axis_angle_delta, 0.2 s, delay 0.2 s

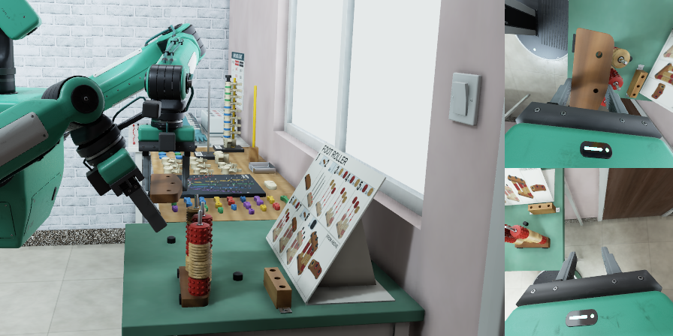R 412 -398 253, 54 13 -83, 25 -97 0, 49. L 406 -72 226, -1 0 -100, 100 8 0, 63. Camera 499 -1319 523, 6 98 -20, 100 -6 3

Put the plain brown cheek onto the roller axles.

right position: 0.0 0.0 0.0
left position: 5.1 -0.3 -0.5; rotation: 0.11 0.13 0.99 0.5; gripper: 5.3
